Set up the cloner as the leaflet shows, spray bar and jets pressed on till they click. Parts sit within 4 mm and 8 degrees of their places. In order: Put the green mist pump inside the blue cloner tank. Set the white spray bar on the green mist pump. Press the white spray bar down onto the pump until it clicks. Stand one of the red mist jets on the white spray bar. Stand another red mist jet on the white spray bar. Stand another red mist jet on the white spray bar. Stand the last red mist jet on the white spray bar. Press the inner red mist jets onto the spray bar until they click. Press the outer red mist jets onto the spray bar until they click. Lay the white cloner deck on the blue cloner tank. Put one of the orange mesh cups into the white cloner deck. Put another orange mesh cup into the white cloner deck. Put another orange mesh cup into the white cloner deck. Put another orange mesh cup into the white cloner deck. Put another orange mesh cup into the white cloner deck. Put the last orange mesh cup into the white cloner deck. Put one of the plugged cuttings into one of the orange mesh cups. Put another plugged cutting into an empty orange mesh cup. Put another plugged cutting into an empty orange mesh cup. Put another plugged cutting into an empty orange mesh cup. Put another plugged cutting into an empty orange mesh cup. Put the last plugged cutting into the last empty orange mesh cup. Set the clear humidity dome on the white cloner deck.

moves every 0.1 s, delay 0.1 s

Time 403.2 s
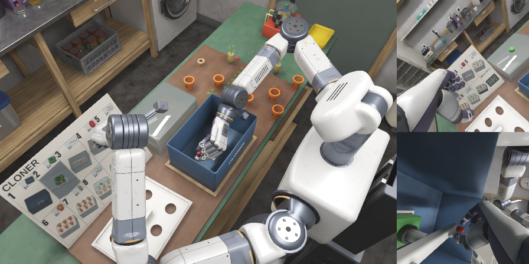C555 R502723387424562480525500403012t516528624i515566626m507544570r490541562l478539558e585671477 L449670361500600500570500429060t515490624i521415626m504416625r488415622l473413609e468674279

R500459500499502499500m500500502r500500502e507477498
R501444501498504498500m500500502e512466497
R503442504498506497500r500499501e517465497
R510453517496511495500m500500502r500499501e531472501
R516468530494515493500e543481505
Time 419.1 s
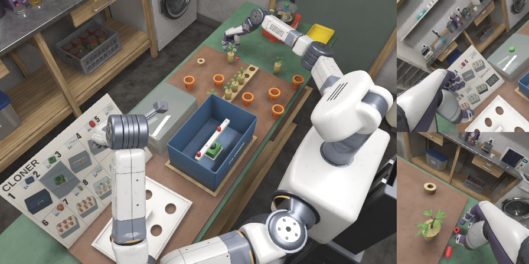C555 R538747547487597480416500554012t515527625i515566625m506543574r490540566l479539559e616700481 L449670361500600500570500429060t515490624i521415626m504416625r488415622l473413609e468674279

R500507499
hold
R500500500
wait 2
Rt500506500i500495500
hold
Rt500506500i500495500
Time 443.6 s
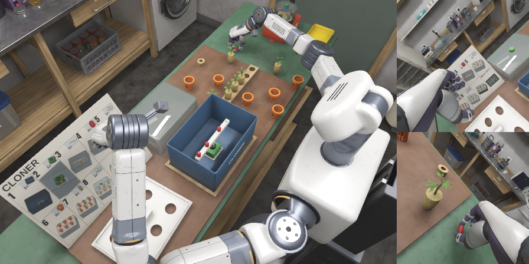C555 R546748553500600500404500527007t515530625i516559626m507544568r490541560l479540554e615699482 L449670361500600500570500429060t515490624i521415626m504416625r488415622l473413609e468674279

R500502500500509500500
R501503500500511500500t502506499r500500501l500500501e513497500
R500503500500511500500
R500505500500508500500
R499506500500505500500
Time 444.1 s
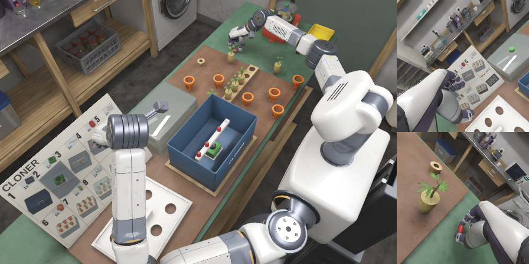C555 R546750553500600500409500541007t517530625i516559626m507544568r490541561l478540555e620698482 L449670361500600500570500429060t515490624i521415626m504416625r488415622l473413609e468674279

R500505500
hold
hold
Rt500507498i501493498r500501499
Rt500508498i501492498m500500499l500500499
Rt500504499i500496499r500500499
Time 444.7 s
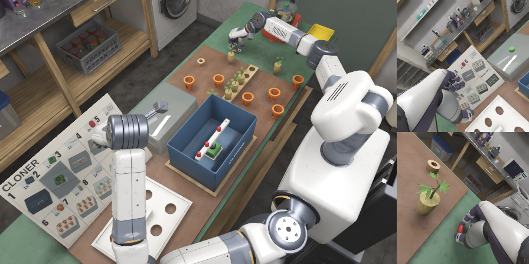C555 R546750553500600500410500543006t516530625i516559626m507544567r490542560l478540555e620699481 L449670361500600500570500429060t515490624i521415626m504416625r488415622l473413609e468674279

Rt501500500i500501500m500500501r500499501l500500501
Rt500498500i500503500m500500501l500500501
Rt500496500i500505500
Rt500493500i500508500m500500501r500500501l500500501
Rt499493500i499509500m500499503r500500502l500500502
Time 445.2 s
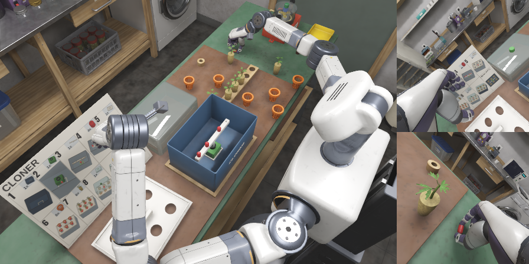C555 R546750553500600500410500543012t516527625i516563625m507544568r490541561l478540555e620699481 L449670361500600500570500429060t515490624i521415626m504416625r488415622l473413609e468674279

Ri499508500m500499504
Rt498497500m500499504r500500502l500500502
R501497501499502501500i499503500m499500502r500500502
R502487501498505503500t499503500i500499500m499500502r500500503l501499502
R502482501498510506500t501509499i501493499m500500499r500500501l501499500
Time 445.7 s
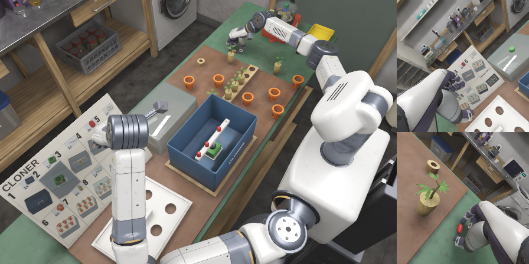C555 R546749553499600499411499545019t515523625i515571625m506543573r490540565l478540558e621698482 L449670361500600500570500429060t515490624i521415626m504416625r488415622l473413609e468674279

R503487500497514508500t501511498i501490498m500500497r500500497l501501498
R503496499496516509500t500499500i500501500m500500501r500500501l500500501
R503501500495517509500t499496501i499503501
R503501500495517510500
R503501500496517510500
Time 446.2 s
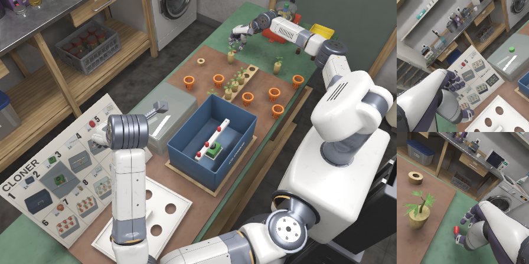C555 R547746553483598495426491567014t515527624i515568625m506543574r490540566l478539559e630698480 L449670361500600500570500429060t515490624i521415626m504416625r488415622l473413609e468674279

R504500499496517510500t500499500
R503501499496517509500
R503502499495517509500
R503501500495517509500
R503501499495517510500
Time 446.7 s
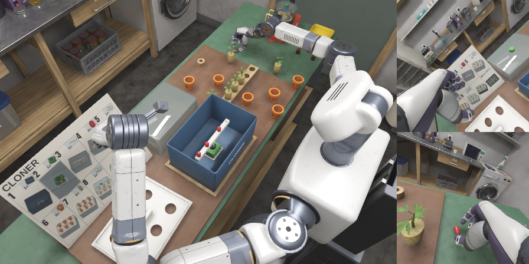C555 R548746552468595495448487584015t515526624i515568625m506543574r490540566l478539560e636697479 L449670361500600500570500429060t515490624i521415626m504416625r488415622l473413609e468674279

R503501499496517510500
R503501499496517510500
R503501499496517509500
R503501499495517509500
R503501499495517510500
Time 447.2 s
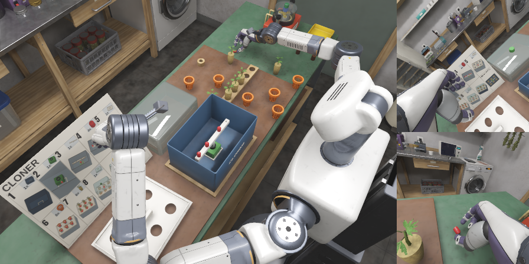C555 R549746552452588501479487597015t515526624i515568625m506543574r490540566l478539560e642696477 L449670361500600500570500429060t515490624i521415626m504416625r488415622l473413609e468674279

R503501499495518510500
R502501499496517510500
R502501499496518510500
R502501499495517510500
R503502498495517510500e501500500
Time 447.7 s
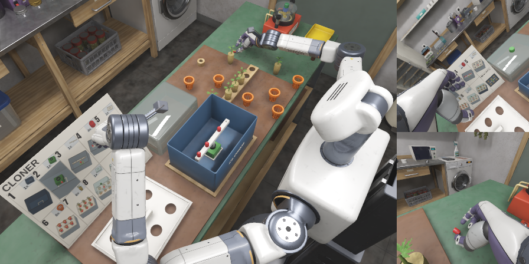C555 R550746552439579511509493599015t515526624i515568625m506543574r490540566l478539560e645697476 L449670361500600500570500429060t515490624i521415626m504416625r488415622l473413609e468674279

R503501498495517509500
R502501499496514507500
R501500499498508504500
R500501500
hold
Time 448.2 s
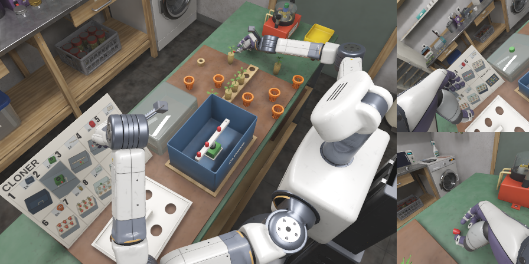C555 R550747552434573519528500596015t515526624i515568625m506543574r490540566l478539560e645698476 L449670361500600500570500429060t515490624i521415626m504416625r488415622l473413609e468674279

hold
hold
Re499496501
Re499490502
Re498487503
Re499489502
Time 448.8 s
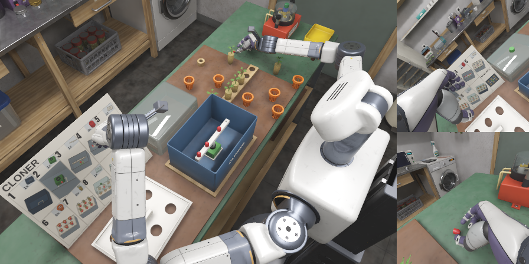C555 R550747552435573519528500596015t515526624i515568625m506543574r490540566l478539560e644696476 L449670361500600500570500429060t515490624i521415626m504416625r488415622l473413609e468674279

Re498490502
Re498489502
Re498489502
Re498489502
Re496489503
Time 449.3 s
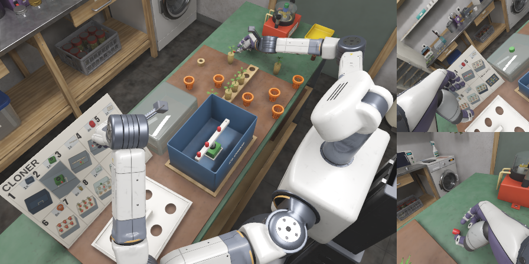C555 R550747552435573519528500596015t515526624i515568625m506543574r490540566l478539560e643691477 L449670361500600500570500429060t515490624i521415626m504416625r488415622l473413609e468674279

Re497488502
Re497490502
Re497490502
Re496489502 Le500501500
Re495487502 Le500501500
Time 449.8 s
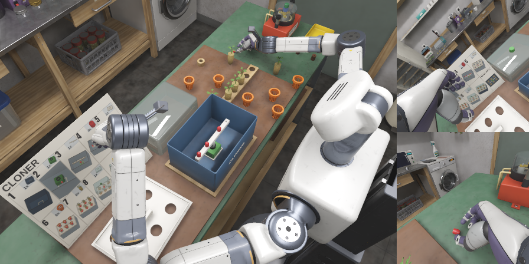C555 R550747552434573519528500596015t515526624i515568625m506543574r490540566l478539560e642684479 L449670361500600500570500429060t515490624i521415626m504416625r488415622l473413609e468674279

Re494488501
hold
hold
hold
R495506500500501500500t500503500i500498500
R491512500500503500500t501507499i501494499m500501499r500500498l501500499
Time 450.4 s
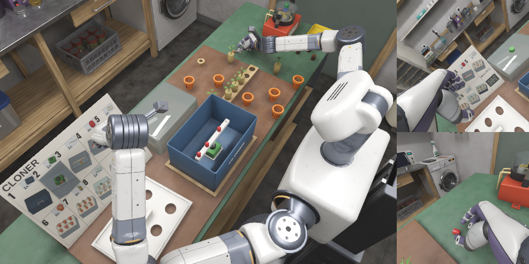C555 R550747552435573519528500596015t515526624i515568625m506543574r490540566l478539560e640681479 L449670361500600500570500429060t515490624i521415626m504416625r488415622l473413609e468674279

R491514501t500503499i500497499m500501500r500500499l501500500
R494511501t500499500i499500500r499500500e493507503
Ri499502501m500500501r500500501 Le501498498
hold
Rt499501500i500498500
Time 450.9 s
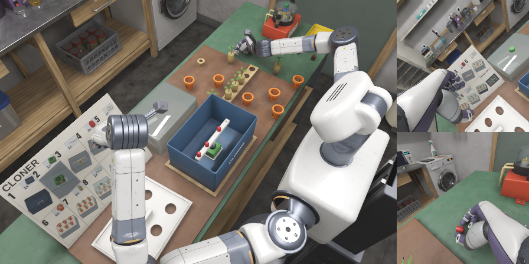C555 R547751552435573521530500595010t516529624i515565625m506544574r490540566l479539559e636683480 L449670360500600500570500429060t515490624i521415626m504416625r488415622l473413609e469673279

Rt500507498i501493498m500500498r500500497l500500498
Rt500505499i501495499m500500497
Rt500506499i501495499m500500497r500500497l500500497
Rt499505499i500496499m500500497r500500497
R503492500m500500497r500500497l501501498
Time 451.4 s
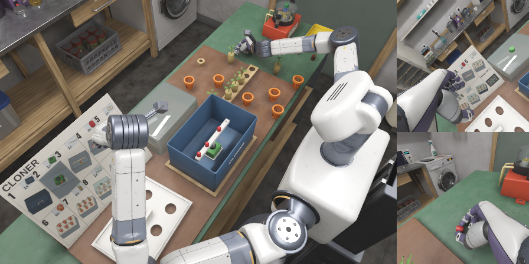C555 R547751552435573521530500595003t517534623i516560624m506544571r490540563l479539557e636683480 L449670360500600500570500429060t515490624i521415626m504416625r488415622l473413609e469673279

R507476498500499499500t499505499i500496499m500500497r500500497l501501498
R508457498501498498500t500503499i501497499m500500497r500500497l500501498
R505445498503496495500t500501500i500499500m500500497r500501498l500500498
R501441496504494493500t500500501l500500499
R497441491505492491500t500501500m500500501r499501500
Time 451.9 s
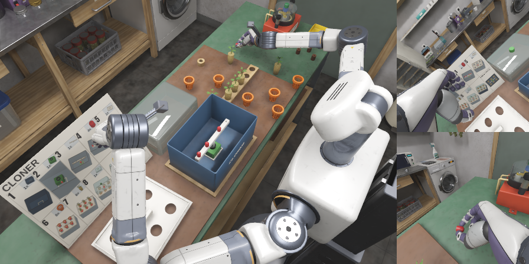C555 R550735551438575520527496596003t516534623i516560624m507544566r491541559l479540553e644680478 L449670361500600500570500429060t515490624i521415626m504416625r488415622l473413609e469673279

R493448481506490489500r499501501l500500501
R491459471507489487500t501503499
R488469463508488485500r500500501
R487479459508488485500i500498500m500500501
R486486456508488485500i500497500
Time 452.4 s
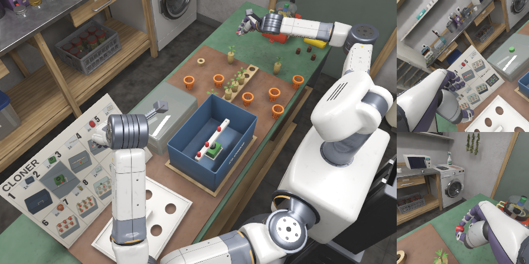C555 R546714539451585519508482598003t516534624i516560625m507544567r490541560l478540554e647677476 L449670361500600500570500429060t515490624i521415626m504416625r488415622l473413609e469673279

R486490454508488485500e496493501
R486493452508487485500e492491502
R486494451508487485500t500504499i500496498m500501499e489490503
R485495451508488485500t500503500i500497499r500501499l500500499e487489504
R485495452508488486500e483487504
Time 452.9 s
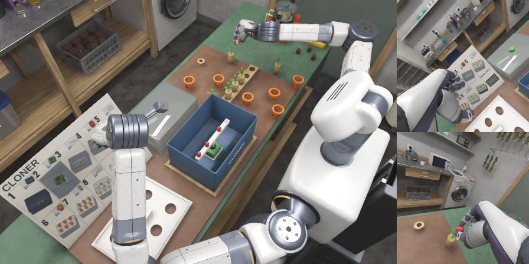C555 R540709516469592524481470594002t516534624i516559625m507544567r490541560l478540554e643673477 L449670361500600500570500429060t515490624i521415626m504416625r488415622l473413609e469673278

R485495452508488485500t500504499l501500500
R486495452508488485500i501496499
R486495452508488485500t501505498i501495498m500500499
R486496451507487485500t501506498i501494498m500500498r500500499l500501499e468479502
R486496451507488485500i501493498m500500498r500500498l500501498e465476501
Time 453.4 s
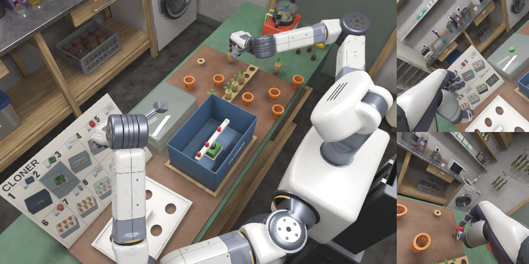C555 R534707493487594532455465582002t516535624i516559625m507545566r490542559l479540554e631665480 L449670361500600500570500429060t515490624i521415626m504416625r488415622l473413609e469673279

R487495451508488485500i501494498m500500498r500501498e462474499
R487495451508488485500m500500498r500501498l500500498e459474497
R488496451508487485500t501507498e457474493
R489496451508488485500e455474490
R490496450508488485500e453474486
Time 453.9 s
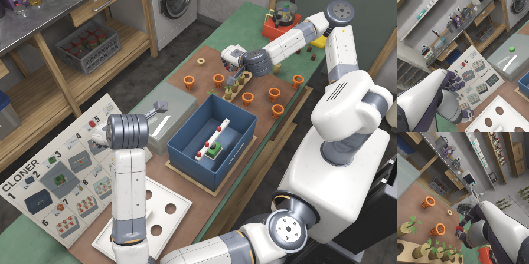C555 R528705470502590544431470566002t516535624i516559625m507545563r490543556l478541551e611653477 L449670361500600500570500429060t515490624i521415626m504416625r488415622l473413609e469674279

R490496449508488485500e452474484
R491496450508488485500e452475479
R493496449508488485500e452475475
R496496448507488485500t500506499i500495499e455474470
R498497447507488485500t501507498i501494498e458467461
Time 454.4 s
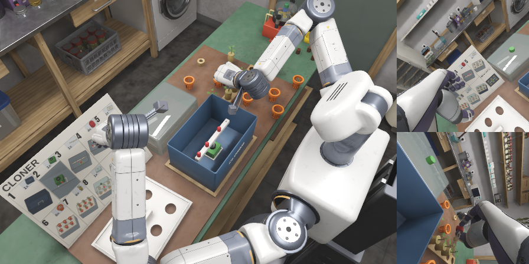C555 R524703446514581557414481547002t516535624i516559625m507545563r490543556l478541551e587640467 L449670361500600500570500429060t515490624i521415626m504416625r488415622l473413609e469673279

R500498447508488485500i501494498l500501500e462461451
R501507451508489486500i501493498e463466448
R502521457506490488500e460485455
R501536470504493491500t501506499i501494499
R500546486t501505499i501495499
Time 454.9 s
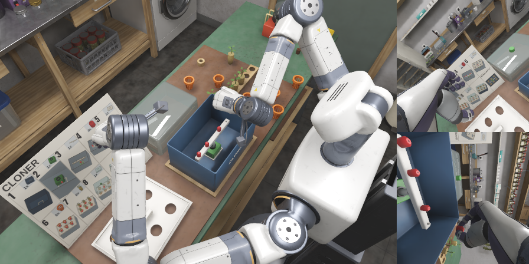C555 R525706423519569570404498528001t516535624i516559625m507545563r490543556l478542551e567630445 L449670360500600500570500429060t515490624i521415626m504416625r488415622l473413609e469673279

R500541497t500502499i500497499m500500501r500499501l501499501
R500524500t500502499m500500503r500499502l501499502
Rr500499503l501499503
Rm500500503
hold
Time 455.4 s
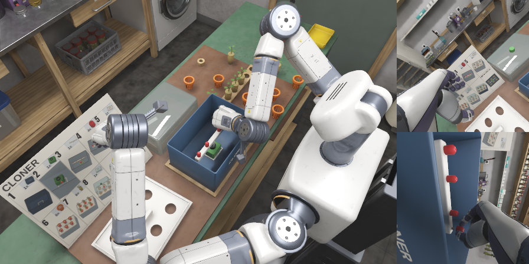C555 R525719421520568571404500527002t516534624i516559625m507544566r490542559l479541553e560636444 L449670361500600500570500429060t515490624i521415626m504416625r488415622l473413609e469673279

R500500501
R501501502
R502502502
R502505502
R501506501
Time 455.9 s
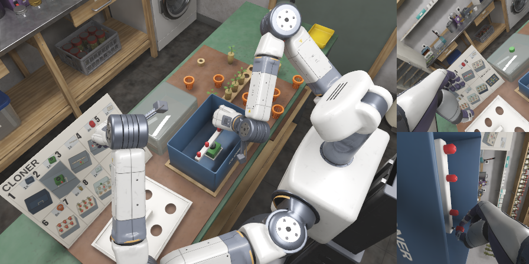C555 R525719421520568571404500527002t516534624i516559625m507544567r490542560l479541554e560636444 L449670361500600500570500429060t515490624i521415626m504416625r488415622l473413609e469673279

R500507500
R500507500
R500505500
hold
Rm499500501r500499501l500499501
